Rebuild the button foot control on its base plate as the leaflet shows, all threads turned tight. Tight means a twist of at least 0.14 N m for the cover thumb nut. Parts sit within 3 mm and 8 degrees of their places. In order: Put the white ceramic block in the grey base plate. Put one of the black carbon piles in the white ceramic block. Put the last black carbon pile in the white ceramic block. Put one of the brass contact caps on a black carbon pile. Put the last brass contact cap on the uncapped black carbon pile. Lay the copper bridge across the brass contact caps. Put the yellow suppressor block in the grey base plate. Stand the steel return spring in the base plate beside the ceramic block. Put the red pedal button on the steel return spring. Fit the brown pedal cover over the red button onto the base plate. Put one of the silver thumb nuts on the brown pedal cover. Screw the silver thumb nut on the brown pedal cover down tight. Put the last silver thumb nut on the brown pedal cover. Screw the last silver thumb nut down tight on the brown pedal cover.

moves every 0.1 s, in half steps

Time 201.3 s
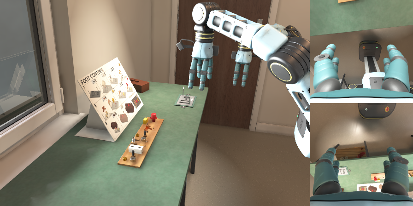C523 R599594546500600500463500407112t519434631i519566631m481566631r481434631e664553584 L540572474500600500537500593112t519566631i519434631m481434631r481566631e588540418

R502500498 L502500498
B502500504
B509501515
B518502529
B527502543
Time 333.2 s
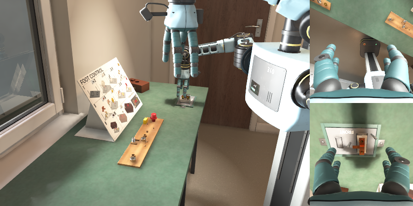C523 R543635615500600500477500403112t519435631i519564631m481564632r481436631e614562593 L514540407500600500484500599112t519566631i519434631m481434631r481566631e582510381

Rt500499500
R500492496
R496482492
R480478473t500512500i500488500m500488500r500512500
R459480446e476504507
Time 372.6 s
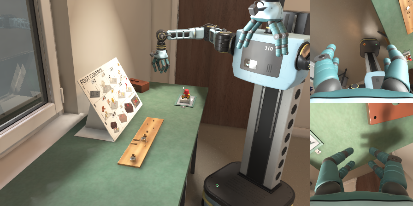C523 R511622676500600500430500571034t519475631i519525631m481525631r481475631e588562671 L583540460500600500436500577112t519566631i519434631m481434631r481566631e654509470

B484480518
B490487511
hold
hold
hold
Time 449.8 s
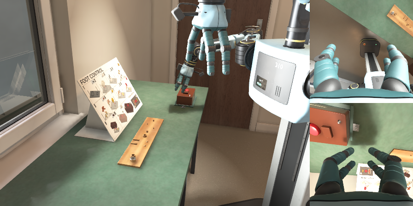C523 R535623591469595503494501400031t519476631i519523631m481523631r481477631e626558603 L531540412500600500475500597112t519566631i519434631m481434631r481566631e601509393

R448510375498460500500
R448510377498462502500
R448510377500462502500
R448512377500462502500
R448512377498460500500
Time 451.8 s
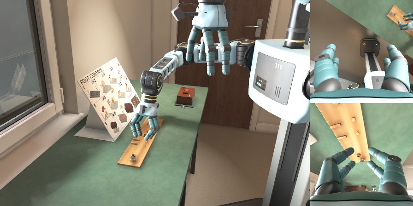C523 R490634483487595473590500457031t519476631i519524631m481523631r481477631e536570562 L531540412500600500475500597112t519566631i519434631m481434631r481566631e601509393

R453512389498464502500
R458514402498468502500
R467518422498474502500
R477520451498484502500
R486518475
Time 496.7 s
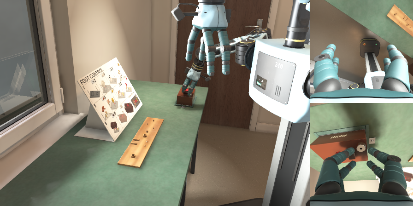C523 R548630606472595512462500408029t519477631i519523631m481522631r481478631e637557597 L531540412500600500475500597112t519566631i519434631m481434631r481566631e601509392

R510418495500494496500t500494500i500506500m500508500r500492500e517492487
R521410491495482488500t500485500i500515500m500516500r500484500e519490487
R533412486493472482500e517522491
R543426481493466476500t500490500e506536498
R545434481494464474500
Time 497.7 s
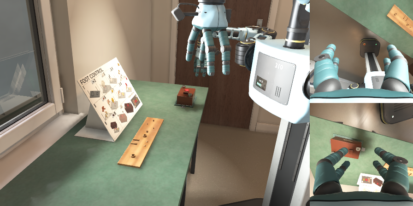C523 R562602600497600500500500400059t519462631i519537631m481537631r481463631e640556595 L531540412500600500475500597112t519566631i519434631m481434631r481566631e601509393

R516484493499488490500
R510490495
hold
hold
hold
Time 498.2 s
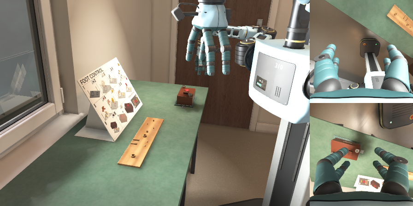C523 R564601600500600500504500400059t519462631i519537631m481537631r481463631e640555595 L531540412500600500475500597112t519566631i519434631m481434631r481566631e601509393

hold
hold
hold
hold
hold
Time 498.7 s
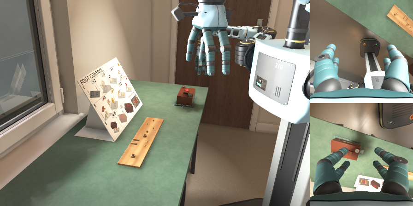C523 R564601600500600500504500400059t519462631i519537631m481537631r481463631e640555595 L531540412500600500475500597112t519566631i519434631m481434631r481566631e601509393

done
